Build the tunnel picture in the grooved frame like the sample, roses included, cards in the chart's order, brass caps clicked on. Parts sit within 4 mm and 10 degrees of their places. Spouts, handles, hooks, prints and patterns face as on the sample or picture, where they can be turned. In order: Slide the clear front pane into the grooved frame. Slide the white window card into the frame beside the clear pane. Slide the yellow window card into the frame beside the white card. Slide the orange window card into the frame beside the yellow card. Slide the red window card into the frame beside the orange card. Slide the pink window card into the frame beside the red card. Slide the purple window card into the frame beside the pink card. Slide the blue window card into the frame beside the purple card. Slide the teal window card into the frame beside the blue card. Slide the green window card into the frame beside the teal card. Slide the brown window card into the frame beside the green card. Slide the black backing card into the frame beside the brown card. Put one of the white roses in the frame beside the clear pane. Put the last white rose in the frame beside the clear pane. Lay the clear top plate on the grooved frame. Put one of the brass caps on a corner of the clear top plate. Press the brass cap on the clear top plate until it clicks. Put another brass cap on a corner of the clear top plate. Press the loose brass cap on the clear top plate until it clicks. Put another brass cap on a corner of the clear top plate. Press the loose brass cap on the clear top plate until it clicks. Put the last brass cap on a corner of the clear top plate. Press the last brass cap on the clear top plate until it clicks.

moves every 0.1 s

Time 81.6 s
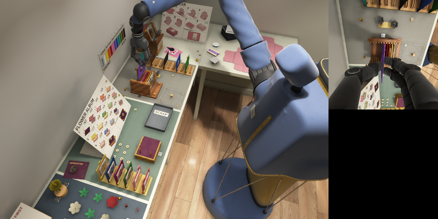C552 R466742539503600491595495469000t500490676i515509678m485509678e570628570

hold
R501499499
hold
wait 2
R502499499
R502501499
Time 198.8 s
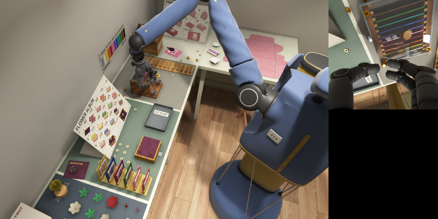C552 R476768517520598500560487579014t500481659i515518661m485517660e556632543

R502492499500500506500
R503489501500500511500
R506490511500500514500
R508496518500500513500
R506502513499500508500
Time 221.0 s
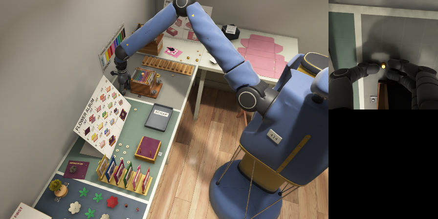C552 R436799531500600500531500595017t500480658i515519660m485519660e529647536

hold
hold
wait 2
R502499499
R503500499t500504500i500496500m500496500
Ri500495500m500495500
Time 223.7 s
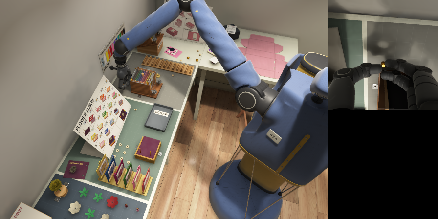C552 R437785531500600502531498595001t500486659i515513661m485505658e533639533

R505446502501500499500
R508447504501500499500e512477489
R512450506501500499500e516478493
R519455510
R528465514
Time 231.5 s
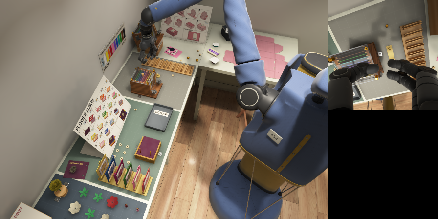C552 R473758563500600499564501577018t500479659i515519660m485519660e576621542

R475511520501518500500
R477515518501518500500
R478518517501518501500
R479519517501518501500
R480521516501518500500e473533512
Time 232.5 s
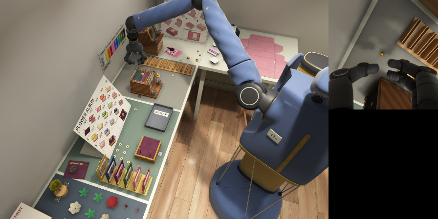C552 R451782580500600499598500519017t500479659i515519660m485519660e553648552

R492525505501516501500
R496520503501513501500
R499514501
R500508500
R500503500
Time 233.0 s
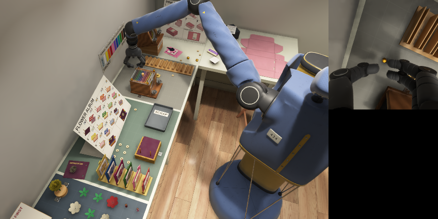C552 R449791581500600500600500504017t500479659i515519660m485519660e549656555

hold
R501499500500500500500
hold
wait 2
R501500499
R502502499
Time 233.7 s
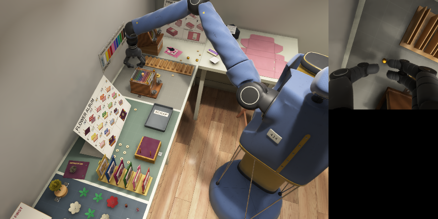C552 R449792582500600500600500504017t500479659i515519660m485519660e549657555

R502504500
R502504500
R502504499
R501504499
R501504499
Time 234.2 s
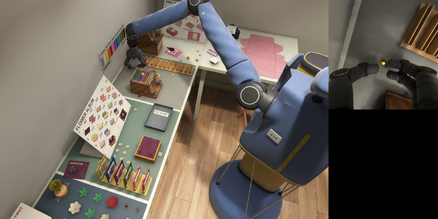C552 R449795582500600500600500504017t500479659i515519660m485519660e549658555

R501504500e494512502
R501505500
R501505499
R501504499
R501503499
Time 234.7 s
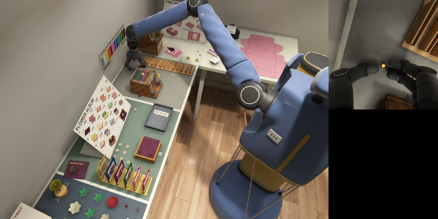C552 R450798582500600500600500504017t500479659i515519660m485519660e548660556

R500504499
R500504499
R501499499
R501498500
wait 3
Rt500500501
hold
R501499499
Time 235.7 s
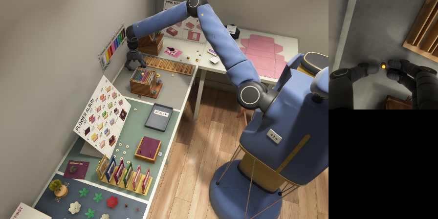C552 R450799582500600500600500504017t500480659i515519660m485519660e548661556

R501500498i500499500
R501501498t500505500i500495500m500495500
hold
Ri500495500
Rt500503500i500495500m500496500
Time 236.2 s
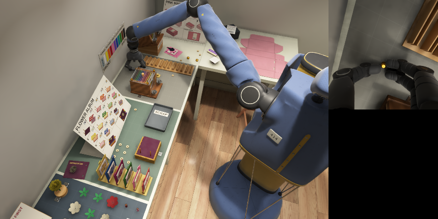C552 R450799581500600500600500504007t500484658i515514660m485515660e548661556

Rt500499500i500500501m500496500
Rt500498500i500501500m500496500
Rm500496500
Rm500496501
Rt500500501i500500501m500501501
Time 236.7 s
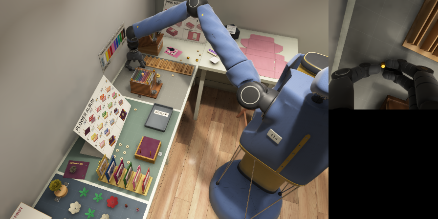C552 R450799581500600500600500504005t500483658i515514659m485509659e548661556

Rt500502500i500498500m500500499
Rt500505498i500496499m500499499
Rt500505497i500496498m500497498
Rt500504498m500498499
Rt500505498i500495498m500498499
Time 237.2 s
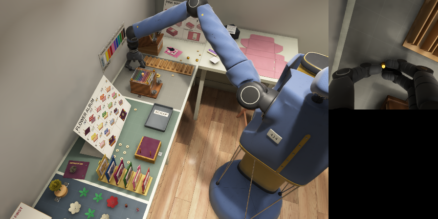C552 R450799581500600500600500504002t500485657i515514659m485507658e548661556

hold
hold
R501499499
R501496499
R501490499
R501480498
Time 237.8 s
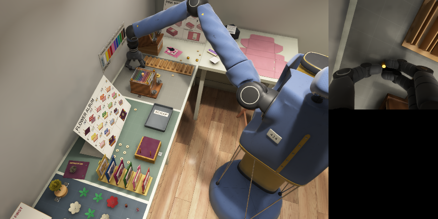C552 R450797581500600500600500504002t500486658i515514660m485506658e548660556

R502469496t500505498i500493498m500499500
R504460490500500499500
R506454485
R507452480e506481493
R508453477499500499500t500506497i500492496m500498500e507482493
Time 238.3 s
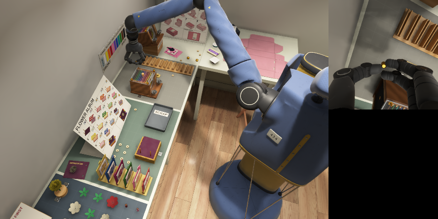C552 R452775574500600501600500504001t500486658i515514661m485505658e555648553

R509459473499500498500e505482492
R510465470e504483492
R510475469e504488495
R510484469500500499500e502494497
R509495474
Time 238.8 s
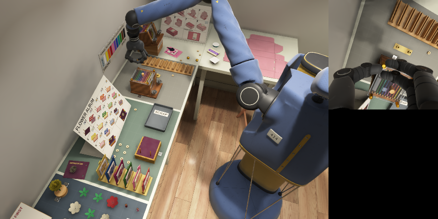C552 R457761559502600501600498504000t500486659i515514661m485504658e561638550

R507504480499500499500
R505508487
R503507492
R502504497
hold
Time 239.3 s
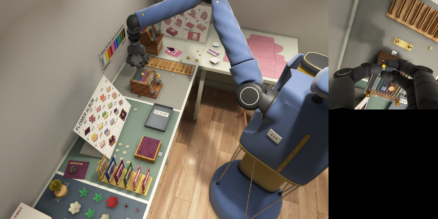C552 R459765554503600500600497504000t500486659i515514661m485504658e562639551

hold
R501499499
hold
R500500499
hold
R501499500
hold
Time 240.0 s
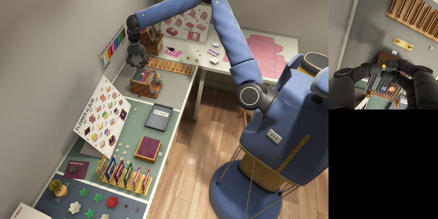C552 R459765554503600500600497504000t500486659i515514661m485504658e562639551

hold
R500500499
R500503499
R500504499
R501503499
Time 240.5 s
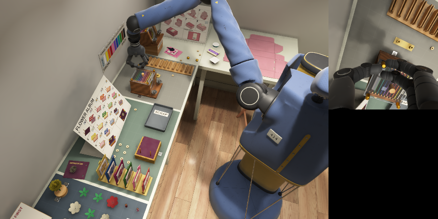C552 R458767554503600500600497504000t500486659i515514661m485504658e561640551

R501502498
R501502498
R501502498
R501501499
R501501499
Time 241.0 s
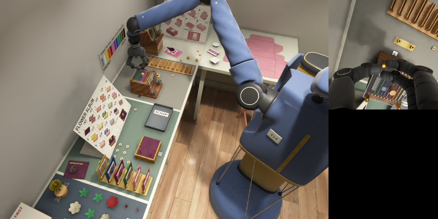C552 R459768554503600500600497504000t500486659i515514661m485504658e561641552

hold
R501500500
hold
hold
hold
R501498499t500503499i500496498
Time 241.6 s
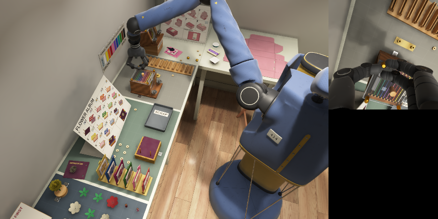C552 R459769554503600500600497504000t500486659i515514661m485504658e561641552

Rt500501500i500499500
Rt500498500i500502500m500502500
Rt500497500i500503500m500503500
Rt500496499i500504499m500505500
Rt500495500i500505500m500510501
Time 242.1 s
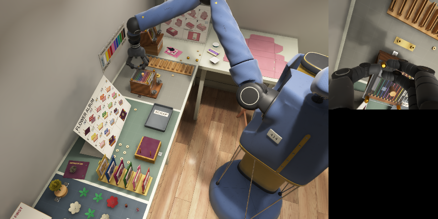C552 R459769554503600500600497504007t500483659i515517660m485507658e561641552

Rt500498500i500501500m500510502
Rt500499500m500508502
hold
hold
R500497500
R500496500
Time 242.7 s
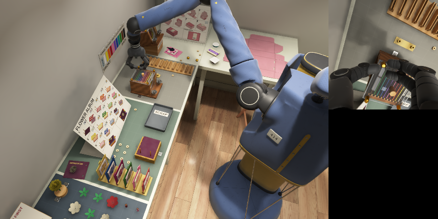C552 R459769554503600500600497504014t500481659i515518661m485517660e561641552

R501493499
R502489499500500501500
R507488501500500502500
R515493505500500503500
R517499507
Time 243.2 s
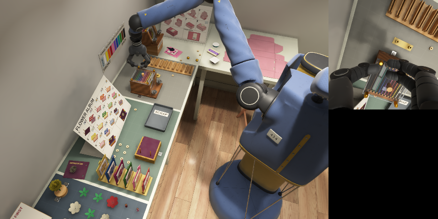C552 R461765555500600500600500504014t500481659i515518661m485517660e567638553

R510503504
R502506500
R499507499
R500508499
R501509499
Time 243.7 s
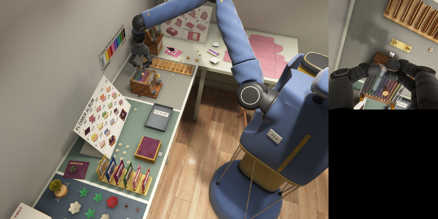C552 R463767556499600500600501504012t500483655i515518661m485517660e569639554

R502511500t500497504
R502512500t500497506
R503512499t500496507
Rt500495508
Rt500494509
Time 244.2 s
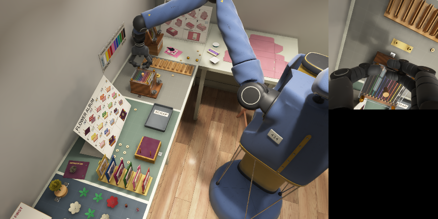C552 R463768556498600500600502504011t500484654i515518661m485517660e569640554

Rt500494510
R503511500
R503506500t500493511e492507501
R503496500t500492511e494502499
R502487500t500480510i500509499m500510500
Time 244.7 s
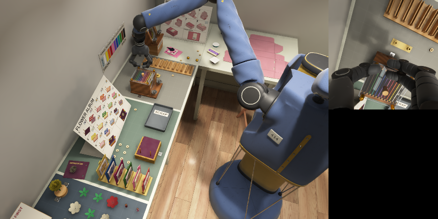C552 R463766556498600500600502504012t500482660i515518661m485517660e569640555

R501480499t500475506i500513500m500514501
R504470497t500477501
R510460496t500498495i500506500m500506500
R517457493t500507494
R524461492t500509495
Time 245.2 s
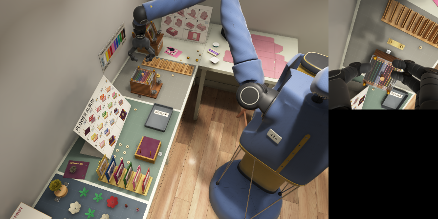C552 R467750555499600500600501504045t500463661i515530660m485530660e576630550

R525470492t500505497
R519480494
R511488495e506499501
hold
R502499499
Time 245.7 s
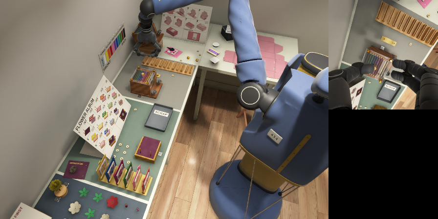C552 R475741552499600500600501504040t500468658i515530660m485530660e585625549

R501500499
hold
hold
hold
R500499498
hold
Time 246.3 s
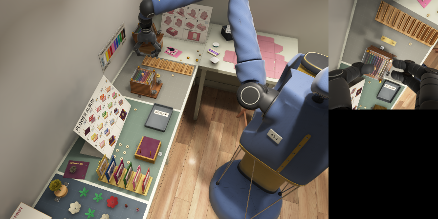C552 R475741552500600500600500504040t500468658i515530660m485530660e585625549

hold
hold
hold
hold
hold
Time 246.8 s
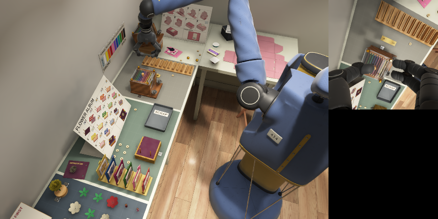C552 R475741552500600500600500504040t500468658i515530660m485530660e585625549

hold
hold
hold
hold
hold
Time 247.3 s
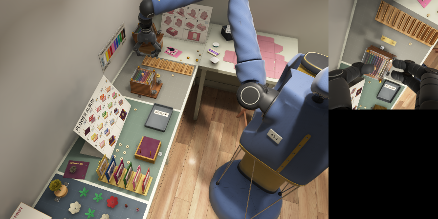C552 R475741552500600500600500504040t500468658i515530660m485530660e585625549

done
